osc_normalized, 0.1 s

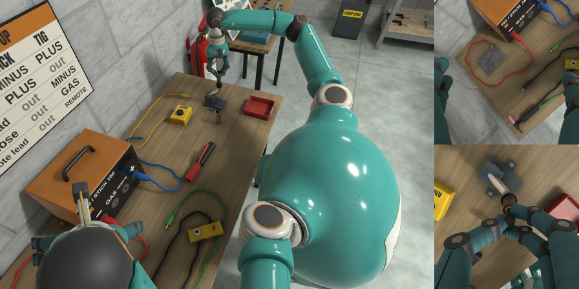R 539 -312 183, 0 -1 -100, -62 -79 1, 0, tips 0 -5 145, 12 13 147, -12 1 144. L 297 447 422, 60 -10 -80, -55 -77 -31, 126, tips 0 75 145, 12 -74 147, -12 -74 147. Base. Camera 31 453 840, 36 -52 -78, -84 -54 -3

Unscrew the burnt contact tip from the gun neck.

[-0.006, -0.009, 0.006, 0.001, 0.012, 0.348, 1.00, 0.000, 0.000, 0.000, 0.000, 0.000, 0.000, 0.000, 0.000, 0.000, 0.000, 0.000, 0.000, 0.000, 0.000, 0.000, -1.00, 0.000, 0.000, 0.000, 0.000, 0.000, 0.000, 0.000, 0.000, 0.000, 0.000, 0.000, 0.000]
